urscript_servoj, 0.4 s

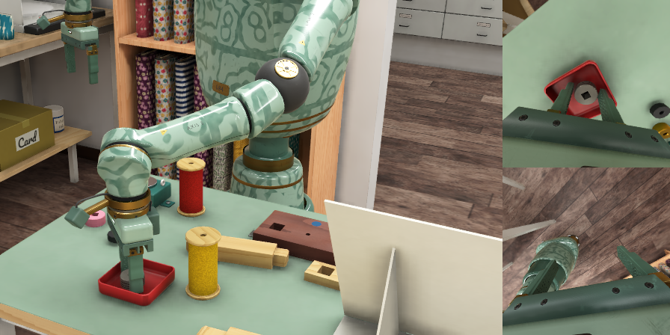R joints -23 108 -5 132 -119 63 -147, 295 -382 939, 0 0 -100, 0 -100 0, 110. L joints 60 27 -55 45 85 -95 23, 576 333 817, 0 0 -100, -28 -96 0, 46. Torso joints 373. Base. Camera 1044 1181 1432, -59 -70 -40, -77 63 3
servoj([-0.4041, 1.8871, -0.0831, 2.3035, -2.0694, 1.1031, -2.5740]) # right
rq_move(0) # right
servoj([1.0390, 0.4733, -0.9551, 0.7820, 1.4787, -1.6500, 0.4079]) # left
rq_move(148) # left
set_torso([0.373])
set_base([0.000, 0.000, 0.0000])

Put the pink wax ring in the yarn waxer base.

servoj([1.0636, 0.5504, -0.9379, 0.9934, 1.5809, -1.8394, 0.5940]) # left
rq_move(132) # left
set_base([0.000, 0.000, -0.0005])
